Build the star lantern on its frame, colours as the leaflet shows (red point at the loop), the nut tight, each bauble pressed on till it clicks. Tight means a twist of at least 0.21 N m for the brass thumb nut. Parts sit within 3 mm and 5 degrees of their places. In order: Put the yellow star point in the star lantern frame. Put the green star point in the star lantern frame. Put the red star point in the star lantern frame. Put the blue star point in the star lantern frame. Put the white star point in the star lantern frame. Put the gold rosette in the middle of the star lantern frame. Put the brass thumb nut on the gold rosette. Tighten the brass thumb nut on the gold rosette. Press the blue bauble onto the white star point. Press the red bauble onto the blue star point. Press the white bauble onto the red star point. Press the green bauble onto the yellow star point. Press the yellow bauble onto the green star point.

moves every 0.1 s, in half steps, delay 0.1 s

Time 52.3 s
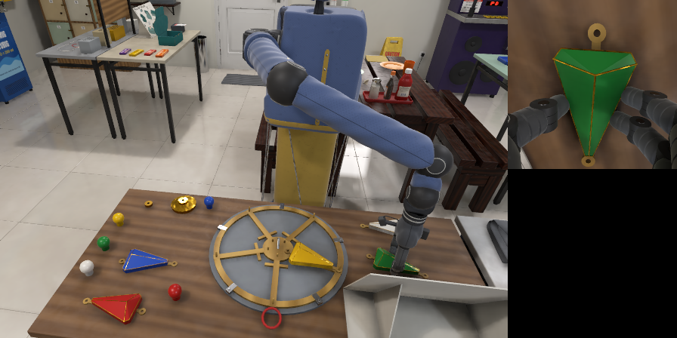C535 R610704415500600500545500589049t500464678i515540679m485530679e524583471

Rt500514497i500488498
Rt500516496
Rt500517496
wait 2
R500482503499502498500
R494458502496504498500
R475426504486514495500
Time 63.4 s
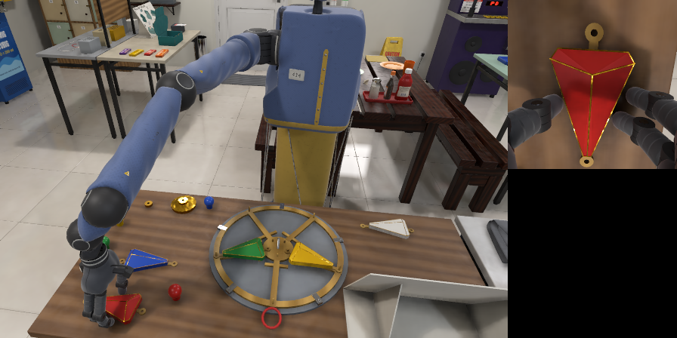C535 R406705381500600500480500402062t500456677i515546678m485534678e445594485

hold
R503498508
R503496510
R504494512
hold
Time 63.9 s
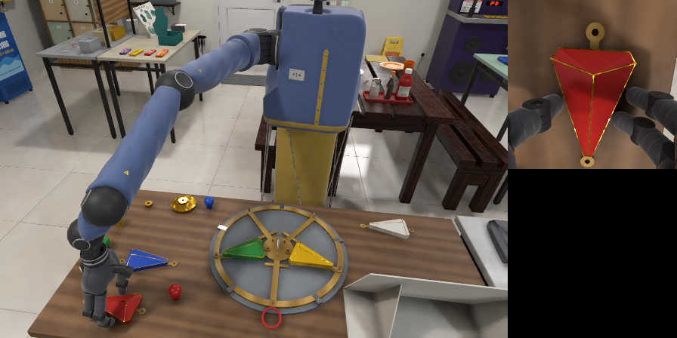C535 R406705381500600500480500402062t500456677i515546678m485534678e444593485

hold
hold
Rt500511500i500491500m500493500
hold
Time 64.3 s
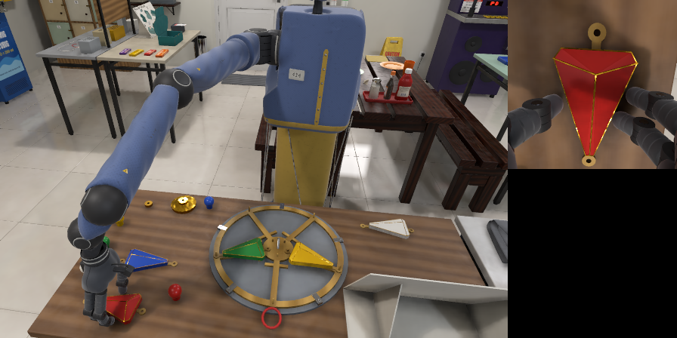C535 R406705382500600500480500402062t500456677i515546678m485534678e443593486

Rt500510500i500491500m500493500
Rt500509499i500492500m500493500
Rt500513498i500491499m500493500
Rt500514497i500490499m500492499
Rt500516496i500488498m500490498
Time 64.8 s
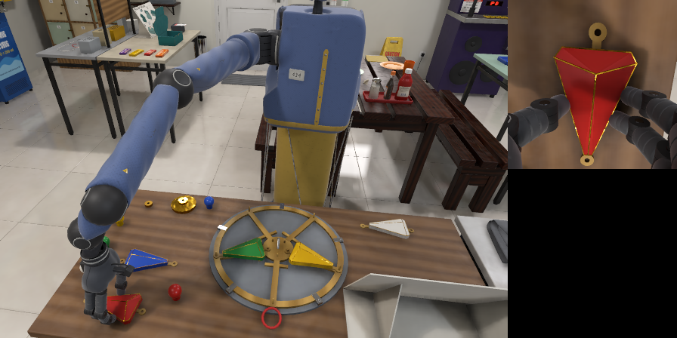C535 R406704382500600500480500402048t500464677i515540679m485530679e443593486

Rt500517495m500489497
hold
hold
R503484508
R507470509498498501500
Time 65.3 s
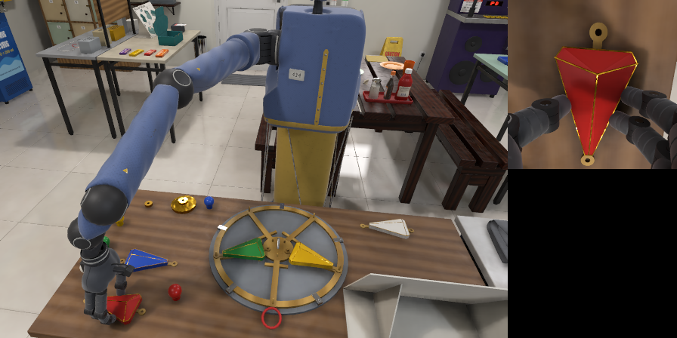C535 R406704382500600500480500402047t500465677i515540679m485530679e443593486

R517464512491492505500
R525462516485490507500e407464560
R529458515482488506500e414476562
R533462510482488506500e431486554
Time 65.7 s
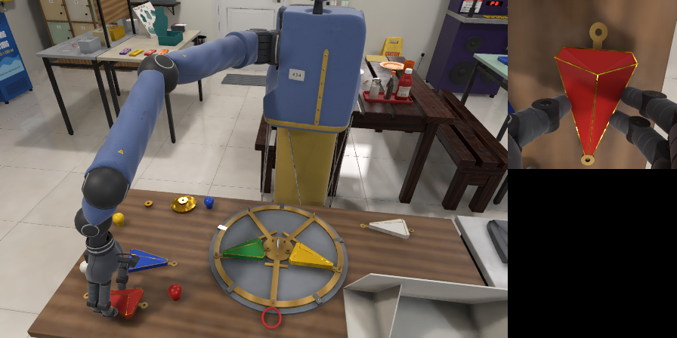C535 R409698383496600493485493401047t500466677i515540679m485530679e428583495

R539464508481486508500e435496553
R551458511476480511500e427512562
R562456518472474517500e424516572
R570452519471472518500
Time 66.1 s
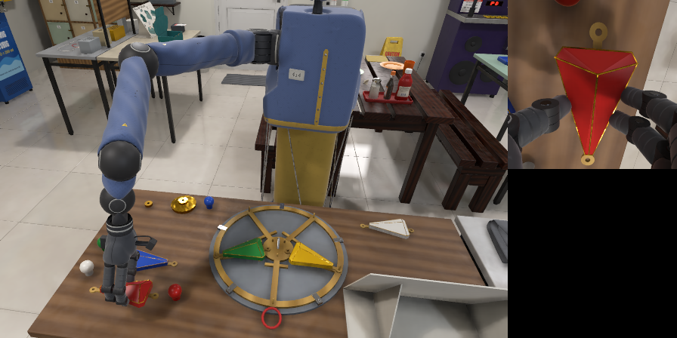C535 R418690385491597477498477403047t500466677i515540679m485530679e411580509

R593458522475464520500
R615466524482456522500
R624482525492454519500e501484502
R622492524501454517500e518482484
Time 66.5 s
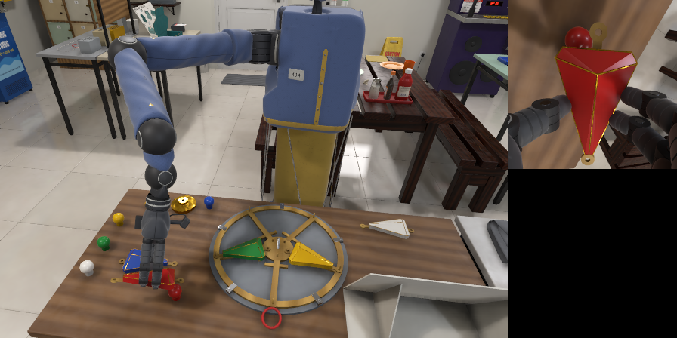C535 R437681389486589456529461412047t500466677i515540679m485530679e402578520

R621496522504452518500e526482475
R622498524505452516500e531488468
R621496525505454516500e532486470
R622496524505454516500e540484464
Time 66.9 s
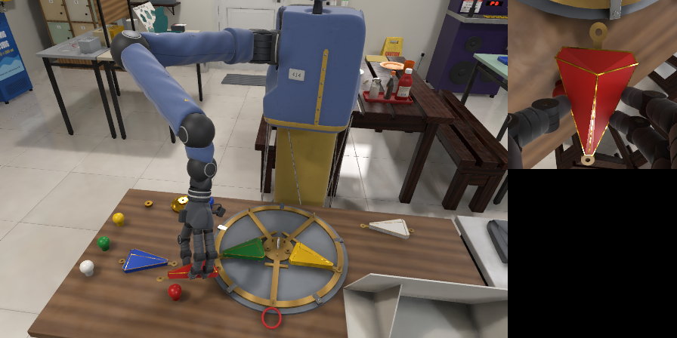C535 R463681394490588453562469428047t500466677i515540679m485530679e407573515

R621500522509452515500e550484456
R622508524517452515500e564486445
R620516521528454513500e584488432
R618522517541454511500e608490421
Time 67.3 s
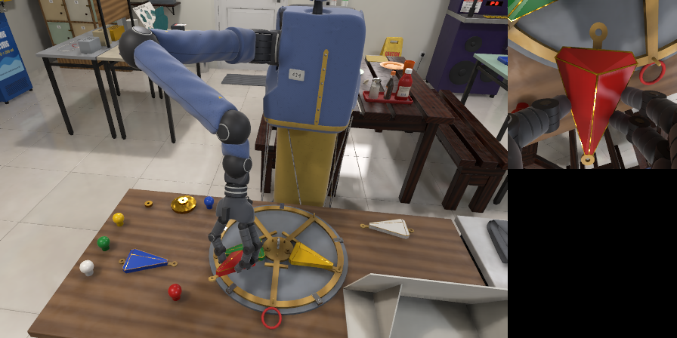C535 R489682399496590456587482454047t500466677i515540679m485530679e418568505

R601528513551460506500e620500419
R587532511552466502500e627514422
R565530508541474501500
R538528506524486499500
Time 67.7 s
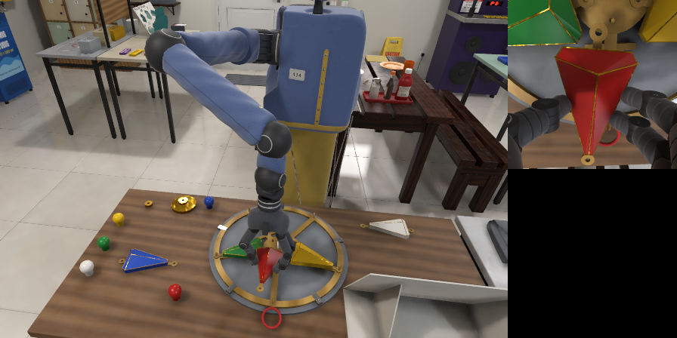C535 R512689403499599488598498480047t500466677i515540679m485530679e443567488

R516518505512494499500
hold
hold
hold
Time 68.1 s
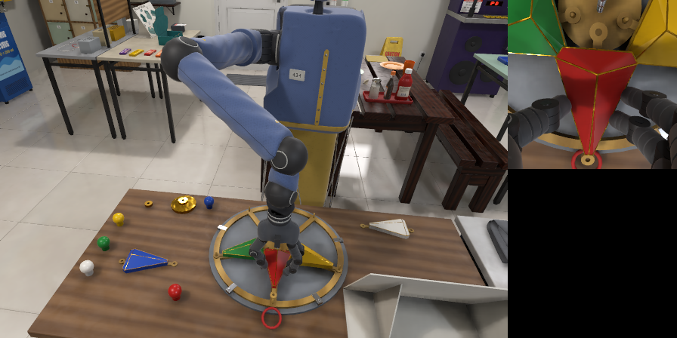C535 R516693404500600500599500488047t500466677i515540679m485530679e452570484

hold
hold
R502498496
hold
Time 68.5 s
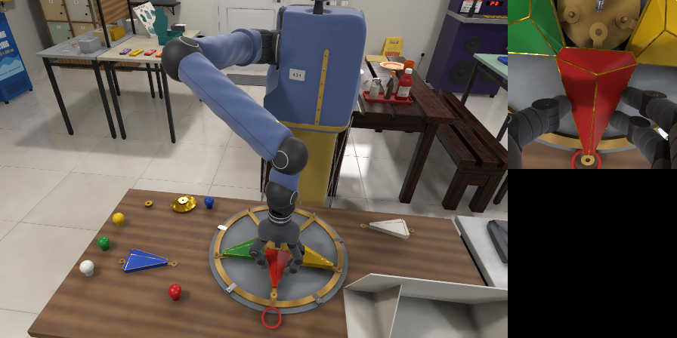C535 R517693404500600500599500487047t500466677i515540679m485530679e452570484

R503498498
hold
hold
hold
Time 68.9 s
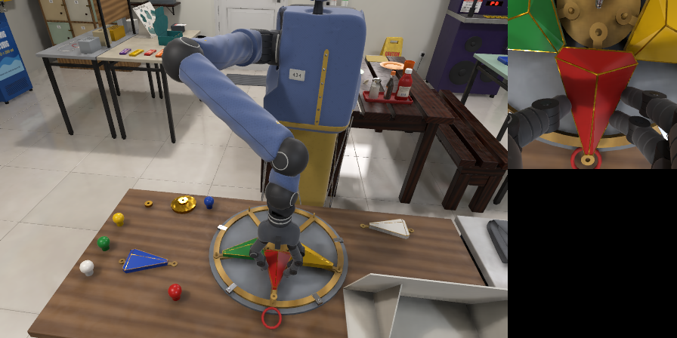C535 R517693403500600500599500487047t500466677i515540679m485530679e453570483

R501500502499500498500
R500502503
R500502503500500497500
R501502502
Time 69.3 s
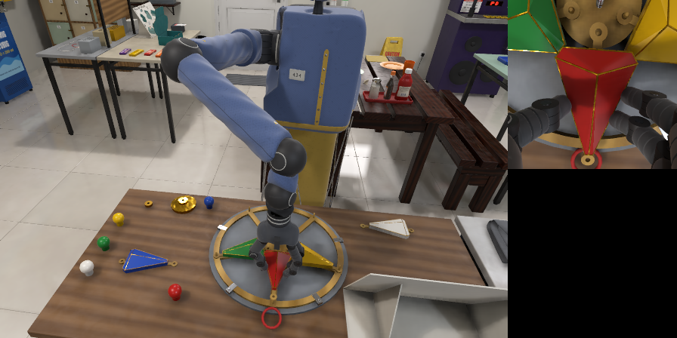C535 R516694403501600499599499487047t500466677i515540679m485530679e452571484

R501508502499500498500
R501512502
R501508502
hold
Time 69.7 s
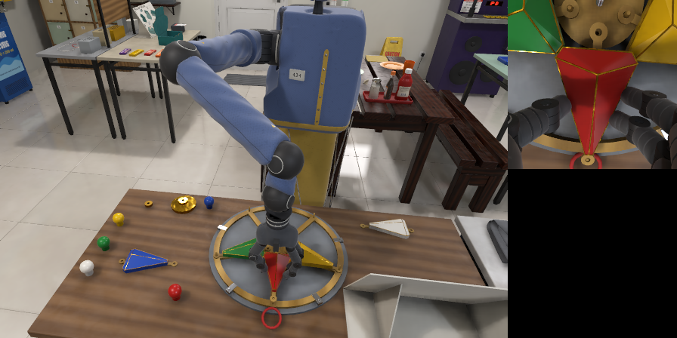C535 R516696403502600499599497487047t500466677i515540679m485530679e450573484

hold
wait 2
R501500502
R501504502
R503512500
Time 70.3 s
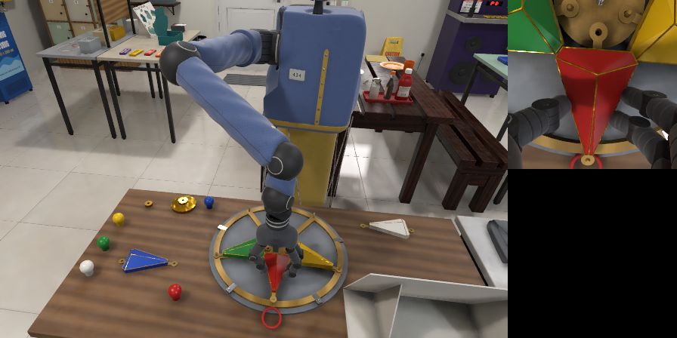C535 R516697403503600499599497487047t500466677i515540679m485530679e450573484

R503516500
R501514502
R502510503
hold
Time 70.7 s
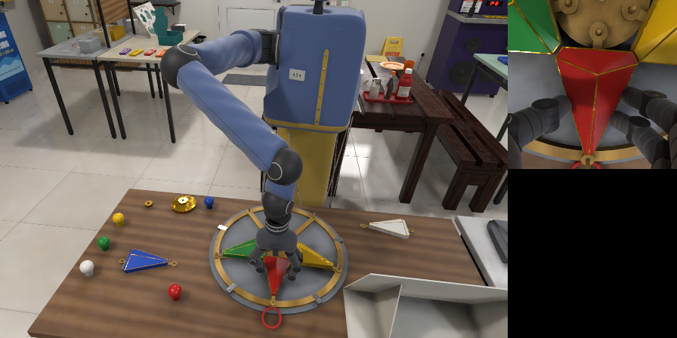C535 R516700403503600499599497487047t500466677i515540679m485530679e451575483

hold
hold
Rt500490500i500508500m500505500
Rt500488500i500510500m500508500
Rt500488500i500511500
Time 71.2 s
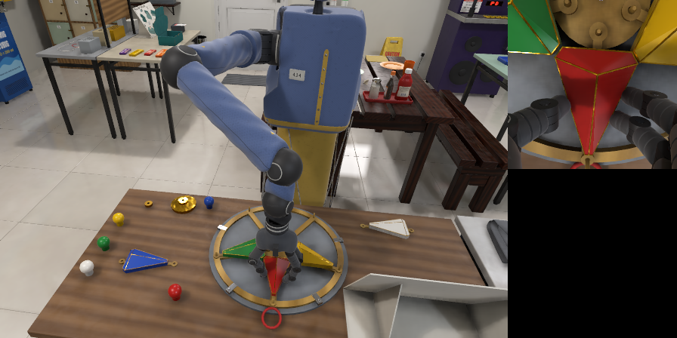C535 R516701403503600499599497487052t500463677i515542679m485532679e451576483

Rt500490500i500506500
Rt500498500i500500499m500500499
Rt500502500i500497499m500498499
Rt500504500m500497499
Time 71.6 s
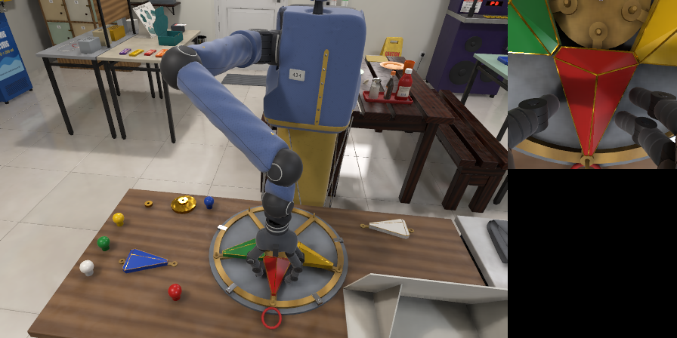C535 R516701403503600499599497487068t500452677i515549678m485537679e451576483

Ri500498500
hold
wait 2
R501480502
R497456502498498501500e496476505
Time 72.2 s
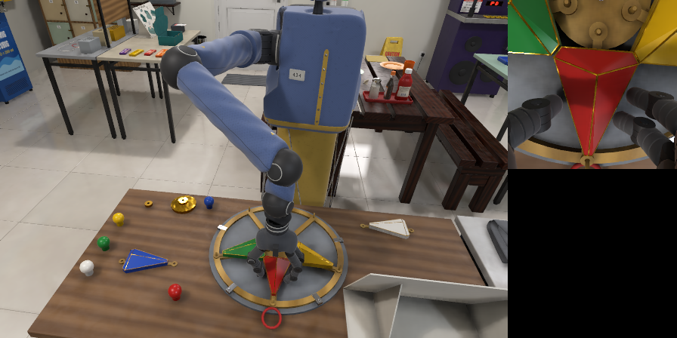C535 R516701403503600499599497487063t500455677i515547678m485535678e451576483

R479428506485490504500e462450527
R457410510472480507500e428432551
R432408520460468511500e403428573
R414414524454460516500
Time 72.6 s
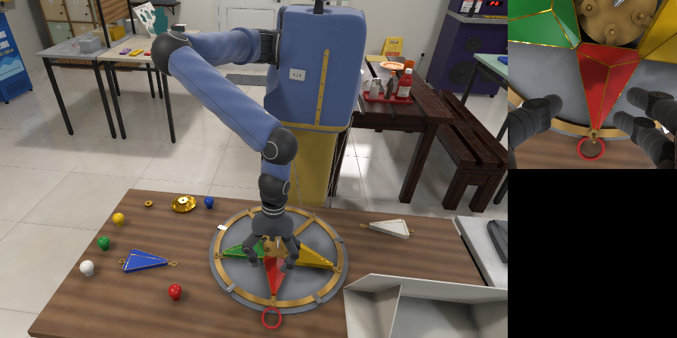C535 R511687404500599488600499495063t500456677i515547678m485535678e442565490

R400428525458454520500
R392446524468452527500e403466591
R382464524482450532500e418472584
R377480525494448535500e434478574
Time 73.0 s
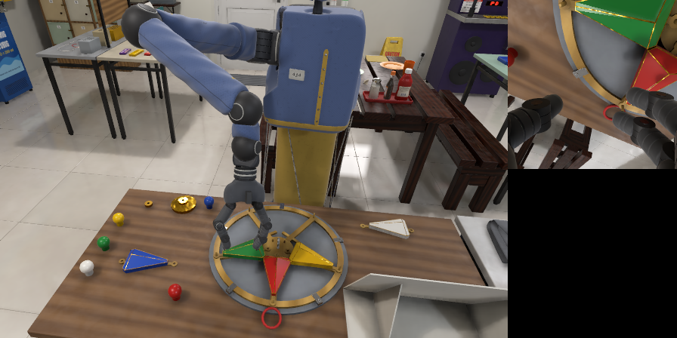C535 R493673407496592461596514523063t500456677i515547678m485535678e419553510

R372492524503448536500e441482571
R372496524505448536500e438514566
R373502523511448534500e438528561
R373512523519448531500e447534552
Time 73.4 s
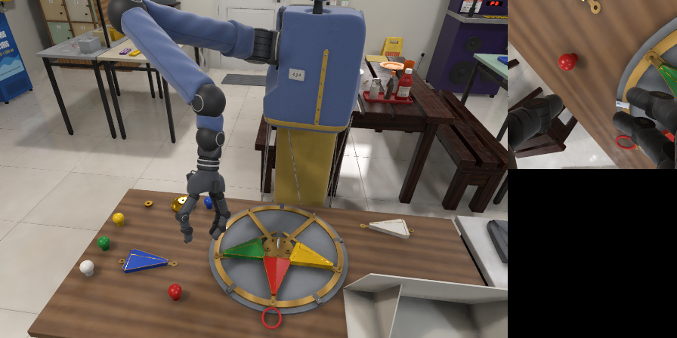C535 R465670412491589454574537556063t500456677i515547678m485535678e405550526

R382522518527450522500e463538531
R388540519537452515500
R394554514546452504500
R405562511550456496500
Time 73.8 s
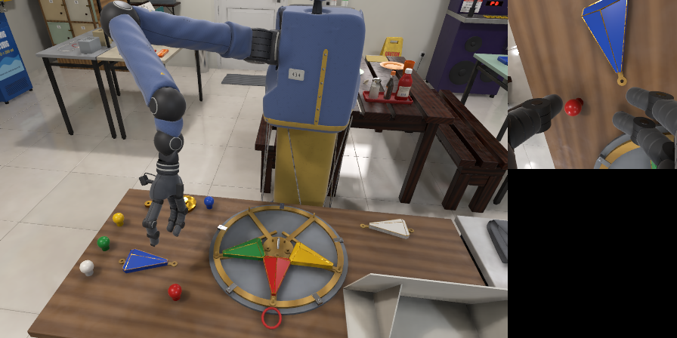C535 R435676417491595469534532588062t500456677i515547678m485535678e396556534

R428552508542466492500
R457534506528478493500e529540447
R481512505513490497500e515534468
R496502505506498501500e508520484
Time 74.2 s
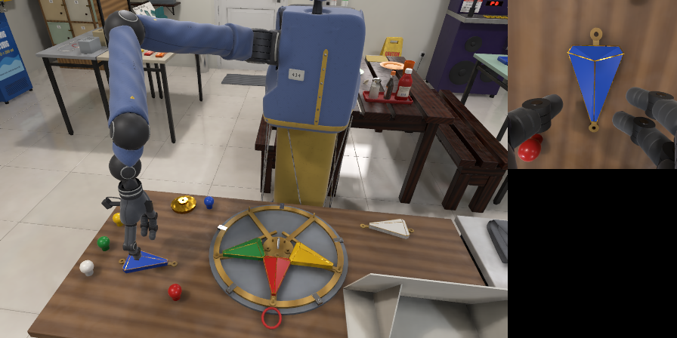C535 R418688419500600498509502600062t500456677i515546678m485534678e402562523

hold
hold
R504516499
R506534501500498500500
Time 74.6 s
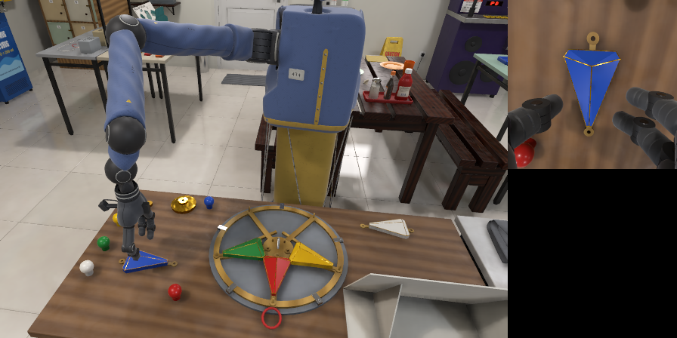C535 R417688420500600500508500600062t500456677i515546678m485534678e403563522

R506552501
R504560502498498501500
R504556502e500550487
R501538502e495552494
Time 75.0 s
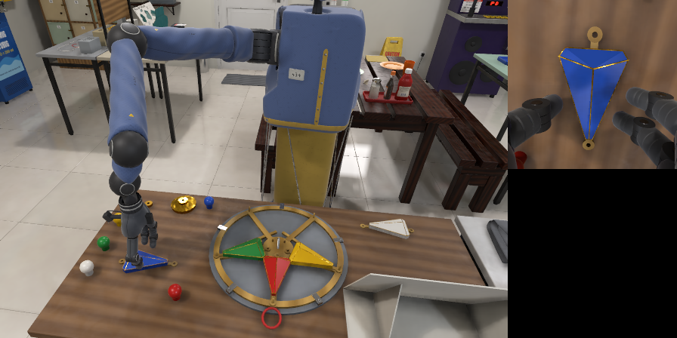C535 R418699420500600500506500600062t500456677i515546678m485534678e403570520

R501518502e498536494
Re499516498
hold
hold
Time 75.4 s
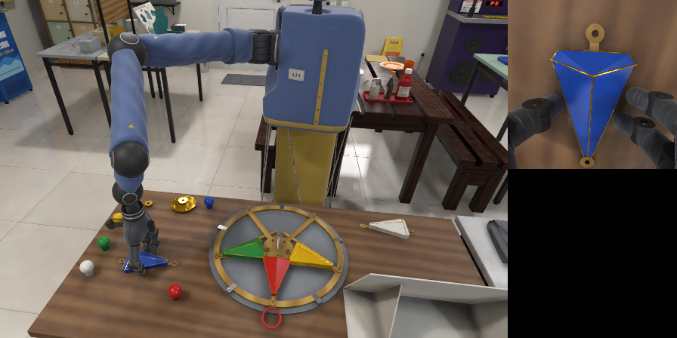C535 R418705420500600500506500600062t500456677i515547678m485534678e402576520

hold
hold
hold
R502496503
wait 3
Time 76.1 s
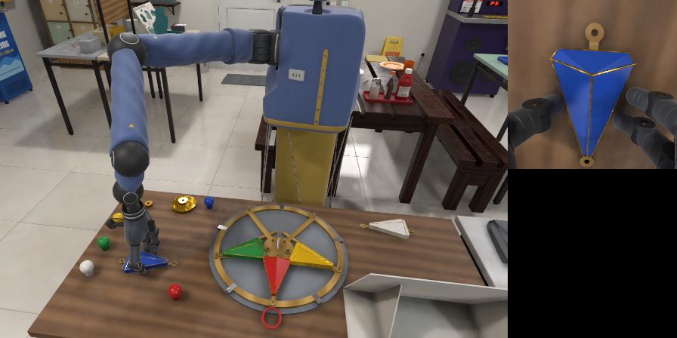C535 R418705420500600500506500600062t500456677i515547678m485534678e402576520

Rt500512500i500491500m500493500
hold
Ri500491500m500493500
Rt500508499i500491500m500493500
Rt500512498i500491499m500493500
Rt500515497i500490499m500492500
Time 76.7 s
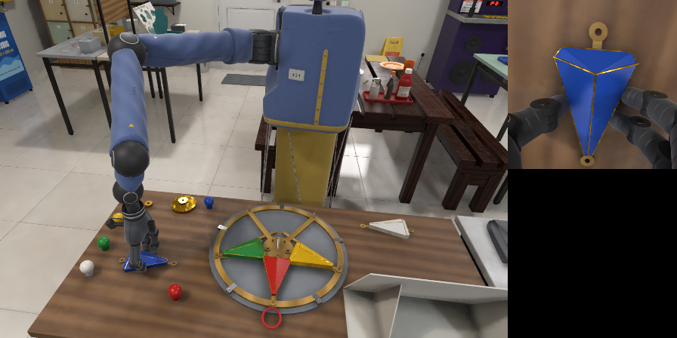C535 R418705420500600500506500600049t500464677i515540679m485530679e402576520

Rt500516496i500488498m500490498
Rt500517495m500488497
Rt500517495i500488498
hold
hold
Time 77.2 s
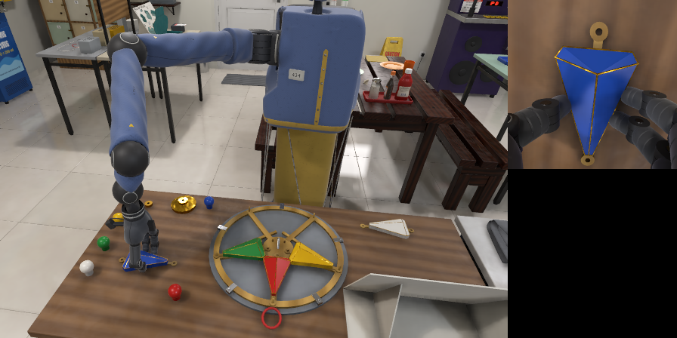C535 R418705420500600500506500600047t500466677i515540679m485530679e402576520

R504480502498500501500
R511458504494498502500
R534428511481494508500
R560408522470488513500
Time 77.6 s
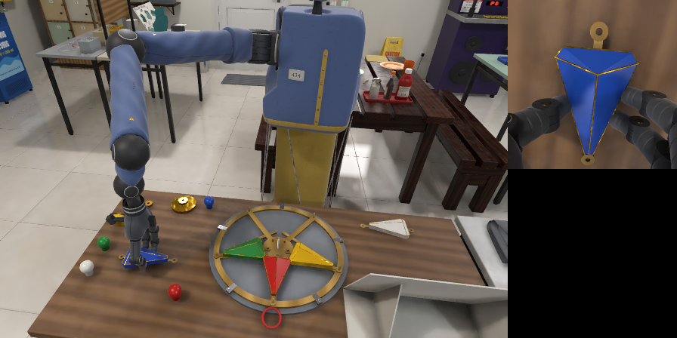C535 R420699420499600496505504600047t500466677i515540679m485530679e401573522

R579402527462484517500
R595408528459482519500e470458562
R606426529465480517500e487464535
R616446529477478513500e502474509
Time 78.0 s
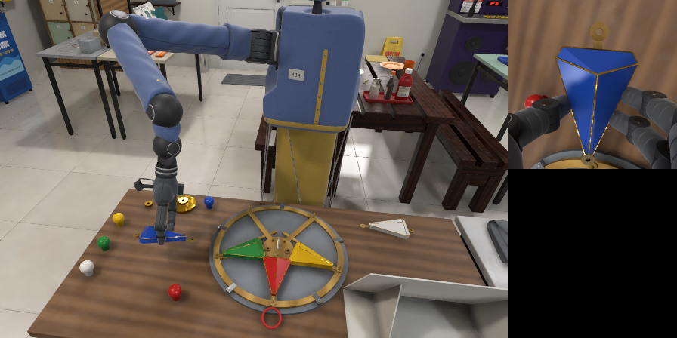C535 R434681424489595471493529595047t500466677i515540679m485530679e392563537

R624468533489476509500e515484483
R629486532498474504500e527484466
R630494530502474503500
R627496533504474502500
